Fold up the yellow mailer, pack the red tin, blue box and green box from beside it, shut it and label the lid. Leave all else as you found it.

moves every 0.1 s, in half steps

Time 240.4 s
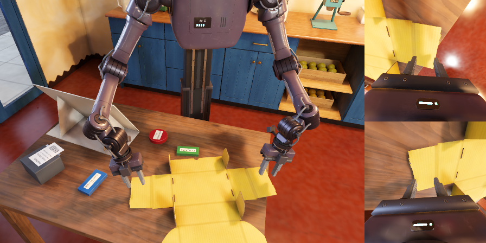C540 R456702392525596490596476510045e432624473 L585702405478596485597524509045e610628491

R470564495516498487500 L534564503511502518500
R492552500512498492500 L510552502508502512500
R510522506504498494500 L488524500504502506500
R520502509 L478504503
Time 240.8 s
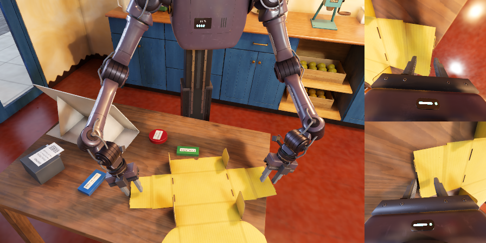C540 R455712391532595497594469510045e435622465 L586712404470595492595530509045e610627485

R522492509 L478492503498500500500
R520474505494502502500 L482474503494498498500
R524458505490504500500 L480458499490498498500
R522468505 L480466501492498500500
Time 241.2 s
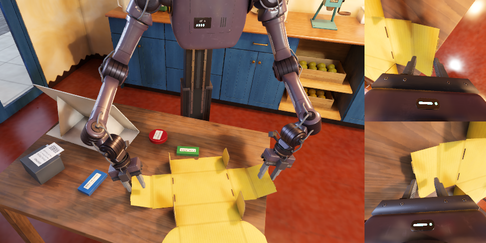C540 R458705392529595492595471509046e433623470 L583705404473595486595528509046e610628488

R516488505498500498500
hold
hold
R526482503492500508500 L474480501494498490500
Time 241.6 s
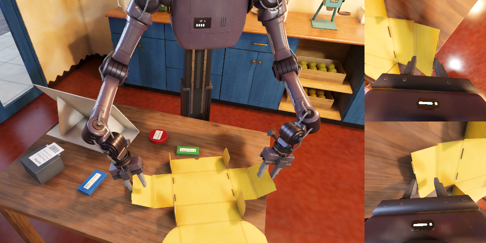C540 R459705392528596491596473509046e433623471 L582704404474596486596527510045e610628489

R546462502485500519500 L454462502489496476500
R556462508481502527500 L442462502489498468500
R556478510481502531500 L444476500491498466500
R550502506491500530500 L454502494499498468500
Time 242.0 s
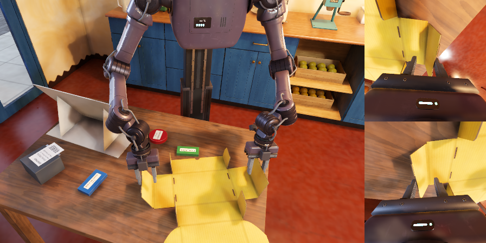C540 R469698393507597479599496511045e433626479 L571698404498598478599505511045e607630493

R540524500499500528500 L464524491507500472500
R530534497501502528500 L474534491509500474500
R520536499501502528500 L484534495507500472500
R512534504499500528500 L490532500505500472500
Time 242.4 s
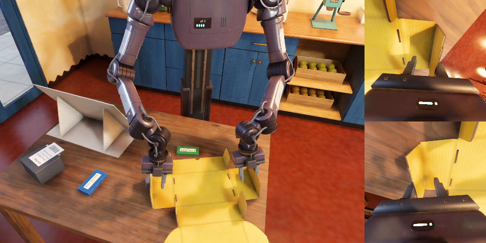C540 R475706392486597480598517510045e438627473 L566706402519597484598483511045e602629483

R508530506499500528500 L494530504505500472500
R506522506497500526500 L496522504505500476500
R506516504497500522500 L496516502503500480500
R502510502499500516500 L496510500501500486500
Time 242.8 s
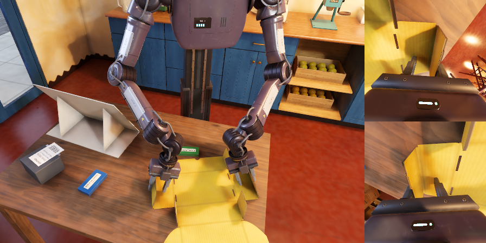C540 R476711392468593479593534510045e441626467 L566710402536592487593465510045e597627475

R502506500498500510500 L496506500500500492500
L496504502500500496500
hold
L498502502
hold
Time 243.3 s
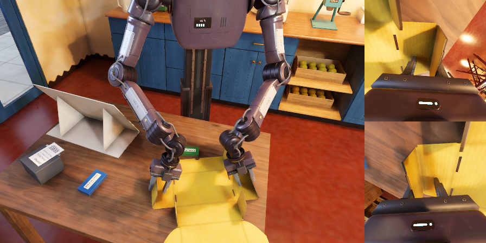C540 R476711392466591479592537510045e442626465 L566710402540591487592461510045e595627473

R500502502500500498460 L498502502500500504460
R498502500500500490460 L502502502499500514460
R494502498501500480460 L508504504497502522460
R490502498501500476500 L514504503495502526500
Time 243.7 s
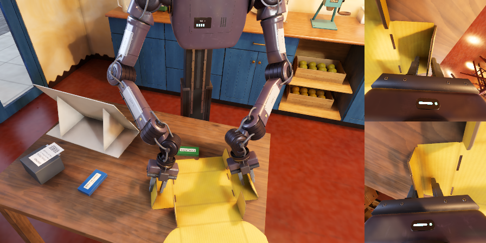C540 R474711392474594479595528510023e440626468 L567711402530594485595471510023e598627476

R496502500501500474470 L512502504495500528470
R498504500503500472500 L508504502495500530500
R512506500503496468500 L494508500495502532500
R512506498503498468500 L498508498495502532500e523500523
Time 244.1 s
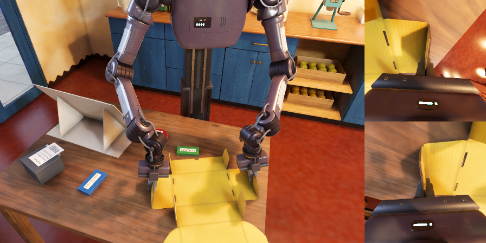C540 R471710391491598480599511511003e437626472 L572710403514598483599488512002e605628482

R512502498501498470500 L496504498495502530500
R520480499501498480500 L490482496495502520500
R530454501 L478456497
R542440506 L462440495
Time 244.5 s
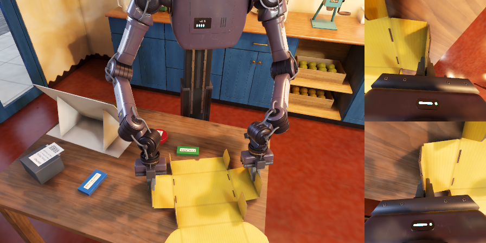C540 R472704390498598481599504511002e436626474 L572704402507598482599495512002e607629486

R554444512 L444442498
R569456513e528512495 L430452497496502512500
R577472513 L420468495
R579490513499498486500 L420488495
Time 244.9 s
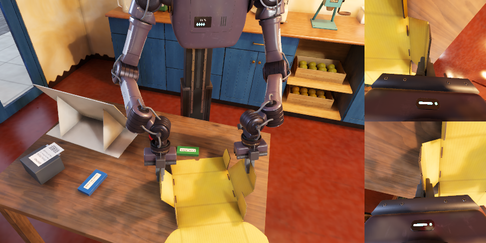C540 R482692392497598481599506511002e442628472 L563692401508598482599494512002e598630484

R572506511 L424506495
R556520510 L440520498
R538528509 L458530500
hold
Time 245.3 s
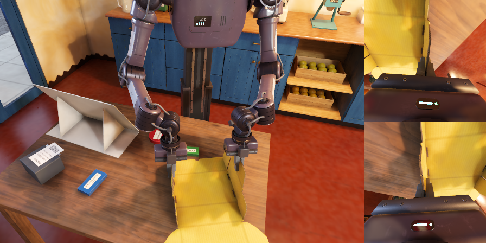C540 R491689393501598481599501511002e449630471 L552688400503598481599499512002e591631482

hold
L500538506
hold
R502534504
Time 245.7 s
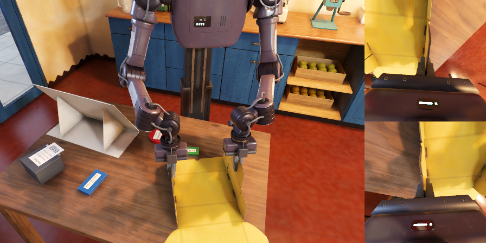C540 R491689393502598481599500511002e449630471 L552688400502598481599500511002e591631482

hold
R496534504500500500540 L508538508500500500540
R482536501500500500540 L524540509500500498540
R468540499500500498540 L536542511502502498540
R464542499500500498540 L538546511502502500540e548494510
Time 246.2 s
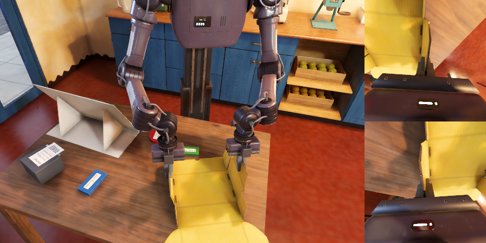C540 R487690392501598480599501511002e447630471 L556689400503598481599499512003e593632483

R470544499502500498540 L534548509500500502540
R466522491498502498531 L540514498496500500527
R468512501 L533512513
R470512509 L529514515
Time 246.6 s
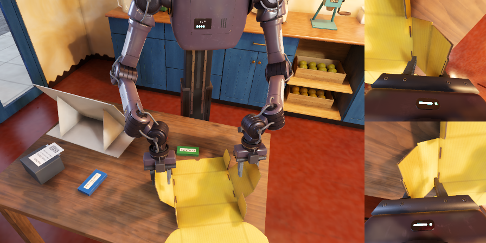C540 R481697391502598482599500511045e440628473 L563697400503598481599499511045e601631485

R476502505 L522506511
R486472501496500500500 L514470503498500500500
R496440500496500498500 L506438502496498500500
R500424504496500498500 L502424504494500500500
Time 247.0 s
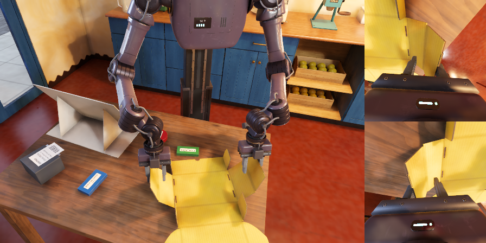C540 R477692391503598479599499511044e439628475 L567691402502598479599500511045e601631488

R500426506494500500500 L498428506
R504440506494500500500e499494480 L496442508496500500500e432516513
R508454506496500500500e442456452 L492458508496500498500e441512518
R506464510498500500500e422438447 L490464508e451508516
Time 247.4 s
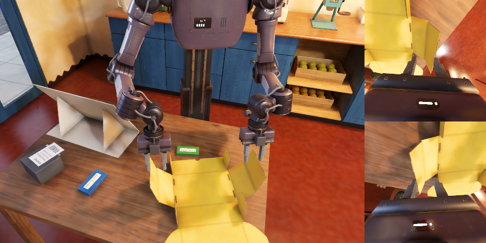C540 R478678392503597475599500512044e435625471 L566678403502597476599500511045e588635493

R500470510e442446460 L492468506498498498500e460504511
R504474510498500500500e463460469 L494474506498498500500e470504507
R504484508e479476481 L498484504498500500500
Re494490490
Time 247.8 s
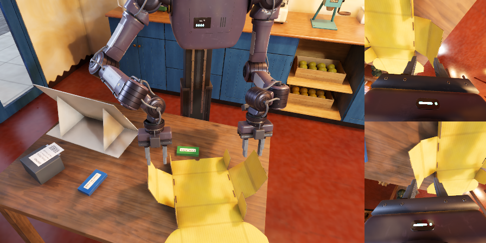C540 R478673394503596474599500511044e425616465 L564673404503597474599500511045e580636495

hold
R502498502 L502500502
hold
hold
hold
